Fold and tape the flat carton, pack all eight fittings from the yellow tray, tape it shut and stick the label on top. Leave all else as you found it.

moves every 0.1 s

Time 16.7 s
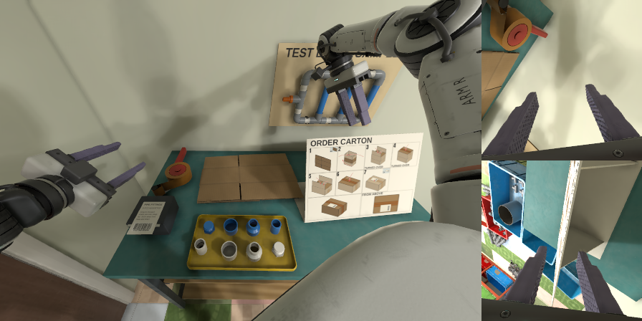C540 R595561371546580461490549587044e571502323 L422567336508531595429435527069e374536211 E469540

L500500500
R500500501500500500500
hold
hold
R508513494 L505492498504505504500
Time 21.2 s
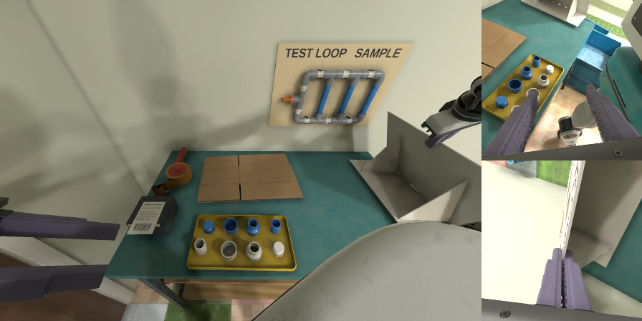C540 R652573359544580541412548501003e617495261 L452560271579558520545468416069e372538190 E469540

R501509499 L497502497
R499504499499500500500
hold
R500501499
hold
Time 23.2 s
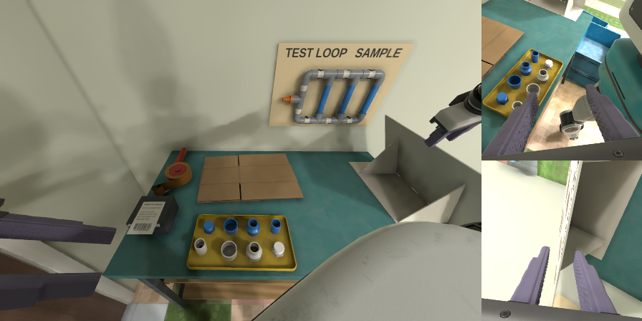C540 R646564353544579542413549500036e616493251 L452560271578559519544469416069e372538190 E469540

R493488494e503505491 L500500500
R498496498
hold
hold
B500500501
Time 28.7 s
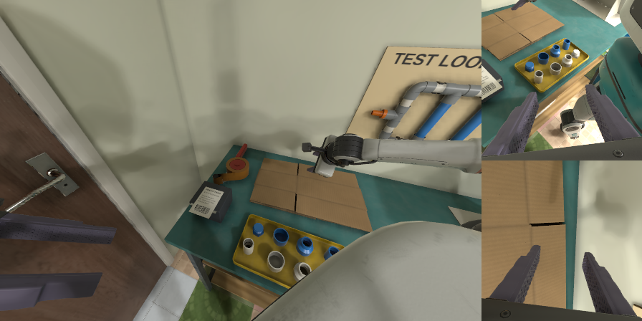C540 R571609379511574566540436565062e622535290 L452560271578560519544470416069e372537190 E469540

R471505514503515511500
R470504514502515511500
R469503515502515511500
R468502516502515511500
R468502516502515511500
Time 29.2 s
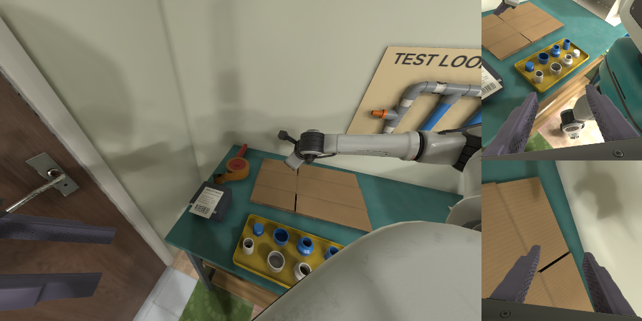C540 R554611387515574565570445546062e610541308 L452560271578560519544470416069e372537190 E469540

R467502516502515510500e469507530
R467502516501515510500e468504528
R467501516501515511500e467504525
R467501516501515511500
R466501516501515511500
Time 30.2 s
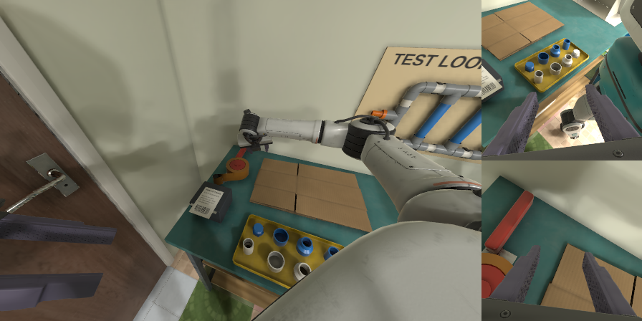C540 R517612405520580557598480493062e571549330 L452560271578560519544470416069e372538190 E469540

R466500517502515511500
R466501517502515510500
R465501517502515510500
R468500516502514510500
R480499510502508507500
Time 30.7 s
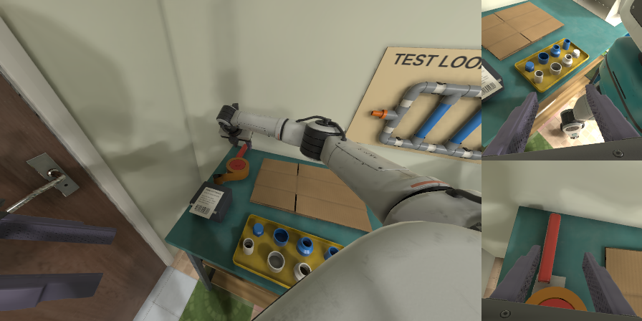C540 R499613413521582553594499466062e546551332 L452561271578560519544469416069e372538190 E469540

hold
hold
hold
hold
hold
R498517503
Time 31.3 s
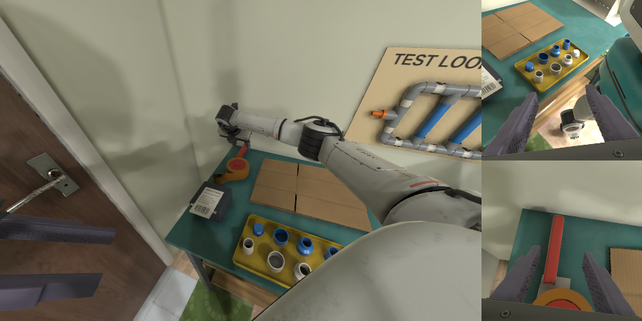C540 R499613413520582554594500465062e545552332 L452560271578560519544469416069e372538190 E469540

R496534507
R495539507
R496534505
R498526503
R499518502500500500500
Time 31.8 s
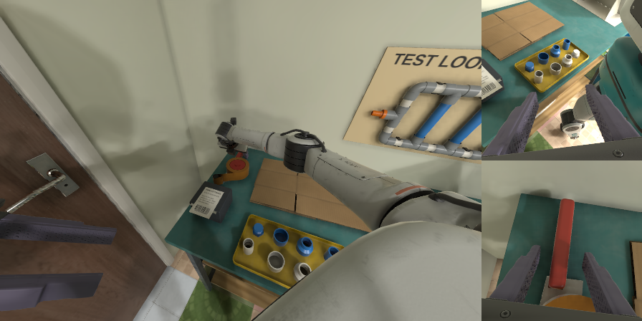C540 R497629416520582553594500465062e535559328 L452560271578560519544469416069e372538190 E469540

R499510501
hold
hold
R500499501500500500460
R500500501500500500460
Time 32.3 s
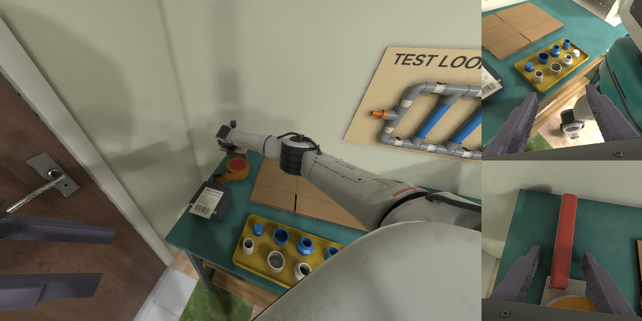C540 R497633417520582553594500465062e533560327 L452560271578560519544469416069e372538190 E469540

R500500500500500500460
hold
R501500500500500500460
R500500500500500500478
hold
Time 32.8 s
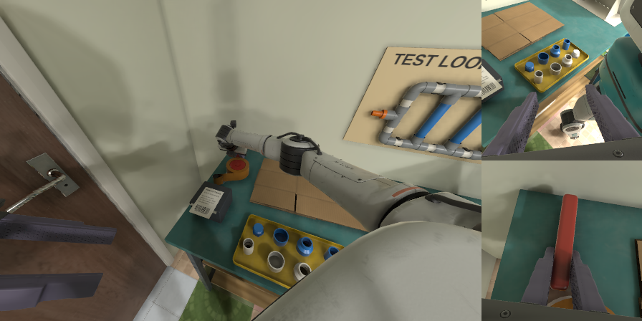C540 R497633417520582553594500465022e533560327 L452560271578560519544469416069e372538190 E469540

hold
hold
hold
R500499500
R501493499
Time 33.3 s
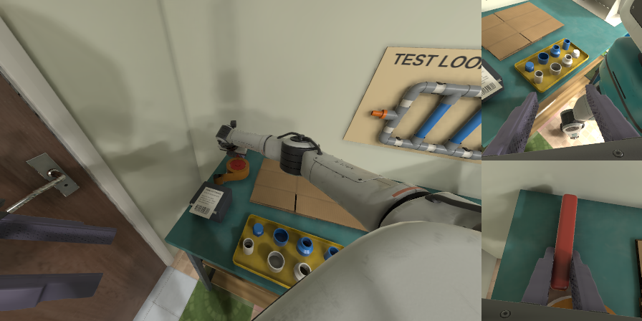C540 R497633416520582553594500465022e533560327 L452560271578560519544469416069e372538190 E469540

R501484498
R501471496
R502462492
R502458486499498501500
R500458479499494501500
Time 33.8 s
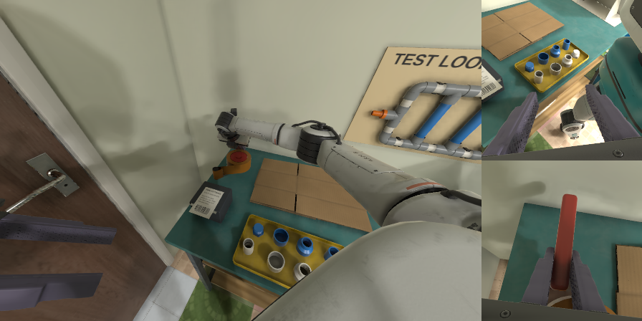C540 R497616412518582555595501468022e544554331 L452560271578560519544469416069e372538190 E469540

R496461470499490502500
R493465462498486502500e539485502
R491468458498484502500e538486499
R490470456498483503500e532487498
R489470456498482503500
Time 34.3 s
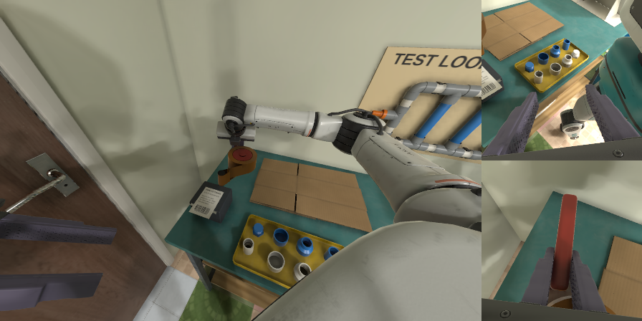C540 R493598391498582557600505496022e565547332 L452560271578560519544469416069e372538190 E469540

R490470456498482503500
R491470455497483503500
R492469455496483503500
R494469455495483503500
R495469454495484503500
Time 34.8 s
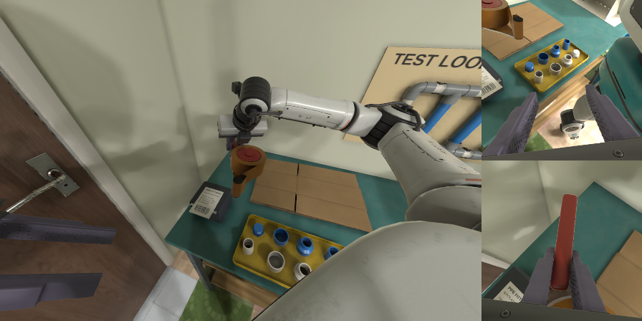C540 R490583369477583550596511525022e579542329 L452560271578560519544469416069e372538190 E469540

R497469454494484503500
R499469454493484504500
R501469454492484504500
R502469453492484503500
R502468453491484503500
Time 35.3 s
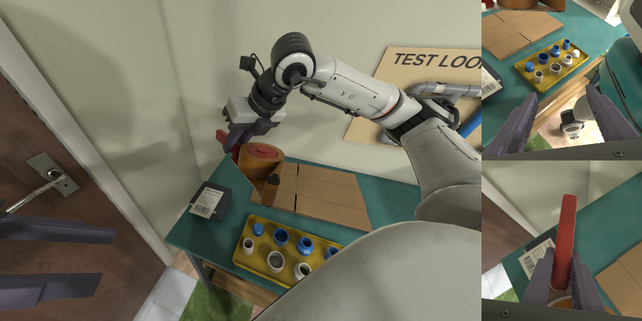C540 R490566341458586529582523552022e587537325 L452560271578560519544469416069e372538190 E469540

R502470456491486503500e509488495
R501481472494491502500e505491497
R500492490e501499500
Re498500501
hold
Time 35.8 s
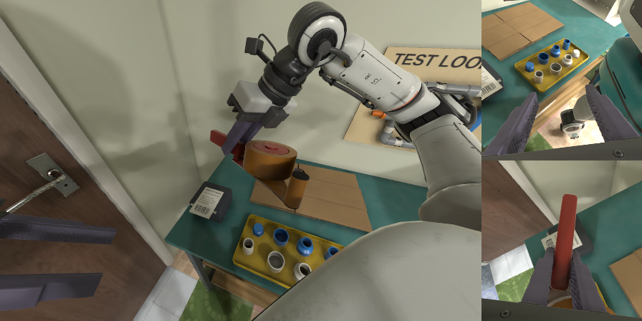C540 R491559332453586519576529559022e590534324 L452560271578560519544469416069e372538190 E469540

hold
hold
R500499500499500499500
B500500497
B500500491
R501499499 B501500481
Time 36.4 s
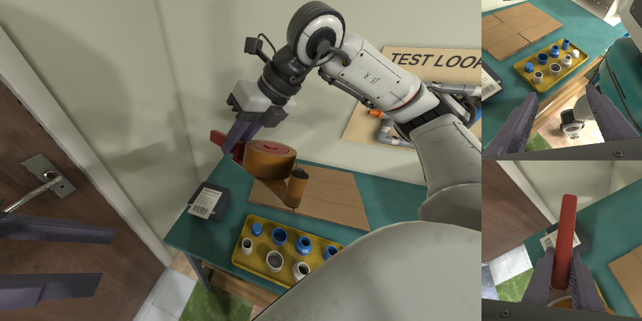C540 R491559332453586519576529559022e589534324 L452560271578560519544469416069e373538189 E469540

B502500470
B502500460
R501499500 B502500452
L501500500 B503500444
R502499500 B504500437
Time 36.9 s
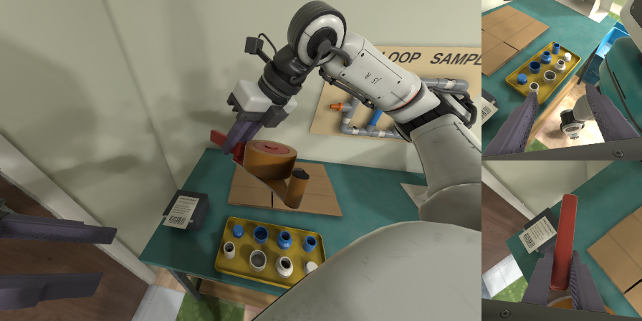C540 R491559332453586519576529559022e588534326 L452560271578560519544469416069e373538187 E469540

B504500432
B504499427
B504499424
B504500422
B504500421
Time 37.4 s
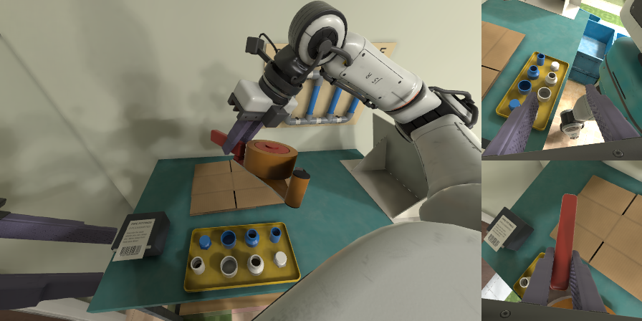C540 R491559332453586519576529559022e587534326 L452560271578560519544469416069e373538186 E469540

L500500500 B504500422
B504500425
B503500428
B503499433
B503499439
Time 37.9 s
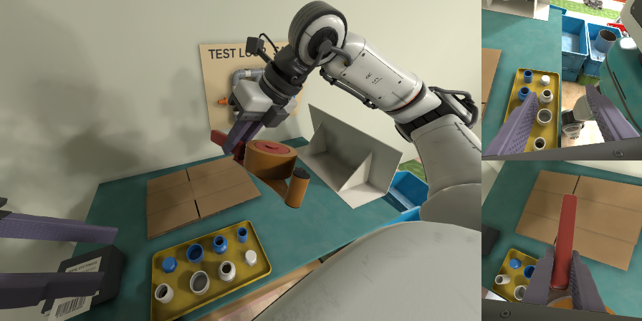C540 R491559332453586519576529559022e588534325 L452560271578560519544469416069e373538187 E469540

B503500446
R500499499499500498500 B503500454
B502500463
L499500499 B501500472
R500499499 B501500482
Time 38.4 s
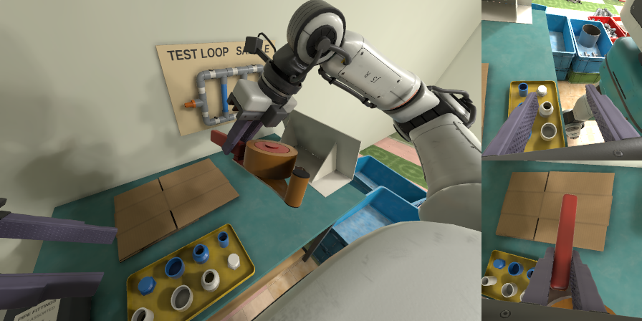C540 R491559332453587518576528559022e589534324 L452560271578560519544469416069e372538189 E469540

R499499499
hold
hold
hold
hold
hold
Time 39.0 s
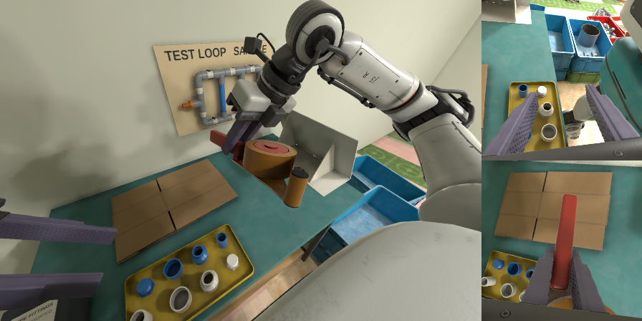C540 R491559332453587518576528559022e589534324 L452561271578560519544469416069e372538190 E469540

E501501
E515509
E540523
E561535
E565538
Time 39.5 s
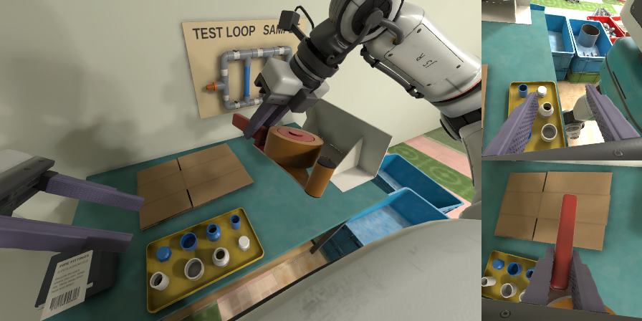C545 R508557333457587526585528545022e604532308 L460558279580560505529469409069e368536213 E479546

E547528
hold
hold
hold
hold
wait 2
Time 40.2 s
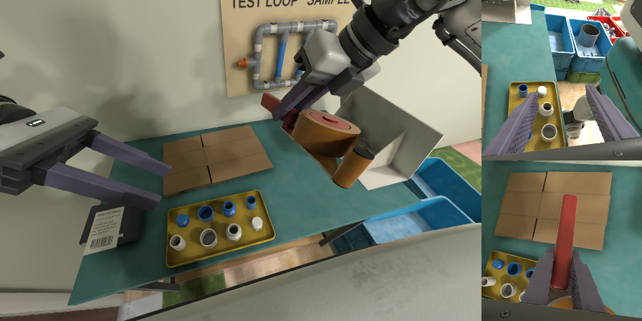C550 R521556332461587531590528534022e613530296 L466557285580560495518469406069e366534231 E486550

R513514499501493499500
R525530498504485499500
R530536497505482500500
R529534497504483499500
R523531497504483498500
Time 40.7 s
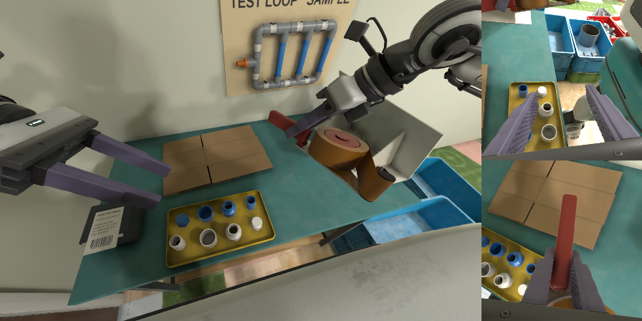C550 R532570331453584527578525557022e626535278 L466557285580560495518469406069e366534231 E486550

R519530497504483498500
R517529498505483498500
R515528498505482498500
R512527497505482497500
R511527497505483497500
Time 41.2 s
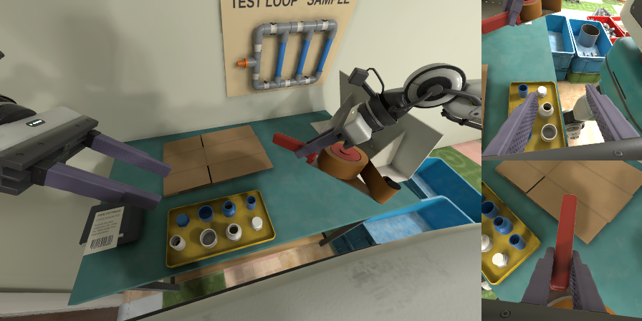C550 R541586330447582519555516582022e632534266 L466557285580560495518469406069e366534231 E486550

R510527497505483497500
R510526497505483498500
R509526498505483498500
R509526497506483497500
R510529496506483497500
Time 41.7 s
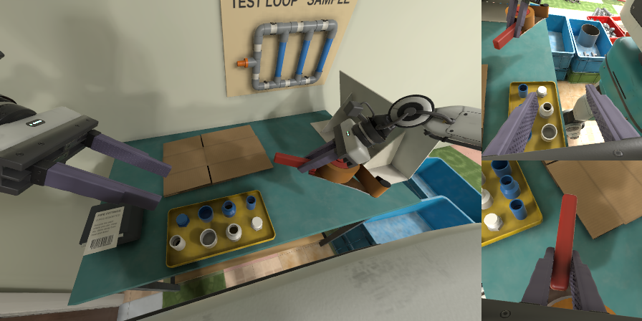C550 R546602329444582510526506597022e632535266 L466557285580560495518469406069e366534231 E486550

R511534495505484498500
R509540493503489498500
R508542490502495498500
R506536491
R504527495
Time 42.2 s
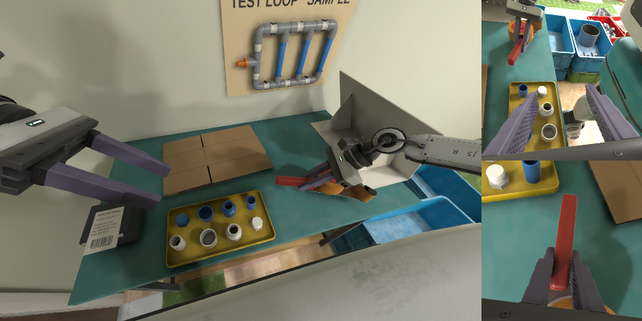C550 R550623325443582504509501600022e631538268 L466557285580560495518469406069e366534231 E486550

R502518498
R501512499
R501505500
hold
hold
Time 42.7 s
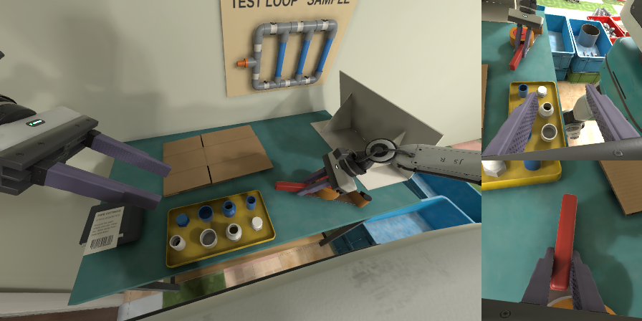C550 R550629325443582505509500600022e630540269 L466557285580560495518469406069e366534231 E486550

hold
R501500500501500500538
hold
hold
hold
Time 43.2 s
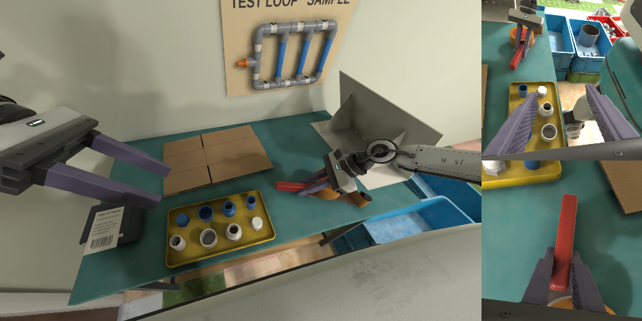C550 R550629325443582505509500600028e630540269 L466557285580560495518469406069e366534231 E486550

hold
hold
hold
hold
R500498500
R499486501
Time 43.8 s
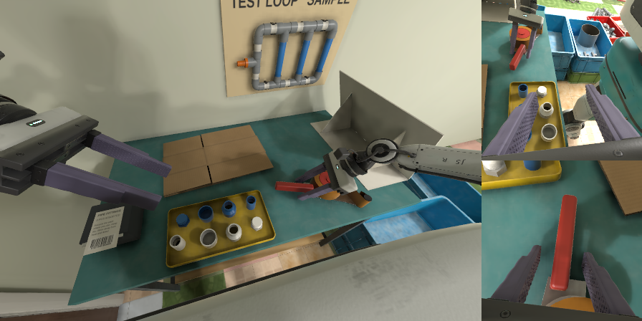C550 R550628325443582505509500600060e631539269 L466557285580560495518469406069e367534231 E486550

R498473503
R495463508500501500500
R492460515499503500506 L498502502500500501500
R488473521498506499500 L488512513502501506500
R486491526497511499500 L477523524504502512500
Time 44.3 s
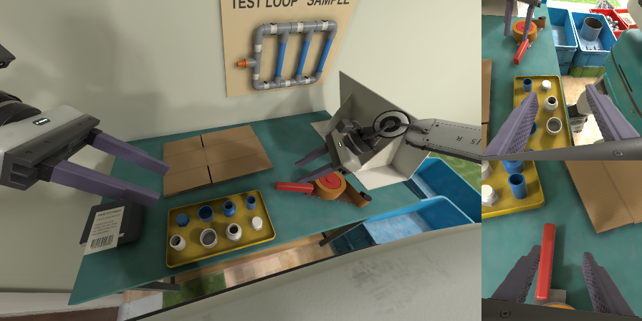C550 R546612333445583508516501599063e630538270 L462561289576565496518473406069e367534232 E486550

R484503530497514500500e490511522 L470529531505503516500
R483509532497516500500e487511525 L468530533506503517500
R482510533496517499500e485510527 L467531533506503517500
R483511532496517499500e483512526 L467531534506502517500
R483510532497517499500 L467531534505502517500
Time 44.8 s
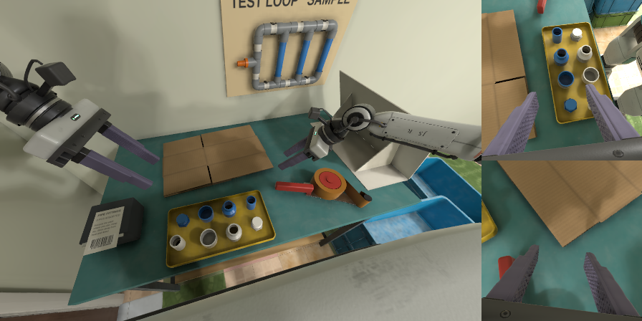C550 R537617350450585518545508589066e623544283 L445577306552585500519488403069e371533242 E486550

R484509531496517499500 L468531534504501517500
R484507531496517499500 L469532534504501516500
R484505530496517499500 L470532534504500515500
R484504528495517498500 L472532534502499513500
R485503527494517498500 L473533534501498512500
